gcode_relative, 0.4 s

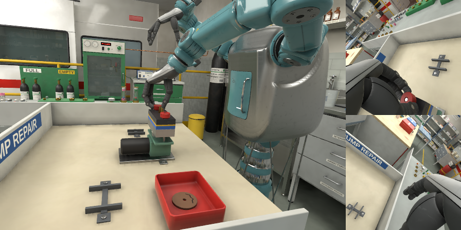R 465 -33 368, 0 0 -100, 100 0 0, 96, tips 15 -12 123, 21 106 124, 4 106 125. L 496 173 152, 0 0 -100, -92 38 -1, 17, tips 19 -30 124, 23 -63 125, 5 -62 124. Base. Camera 535 834 284, -13 -96 -24, -99 12 6

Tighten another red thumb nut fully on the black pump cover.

T2 G91 G1 X0.0 Y0.0 Z0.0 A0.0 B0.0 C0.0 S23.1
T2 M100 (thumb) 5.8 35.5 15.2
T2 M100 (index) 2.2 -20.9 6.6
T2 M100 (middle) -0.4 -17.7 7.3
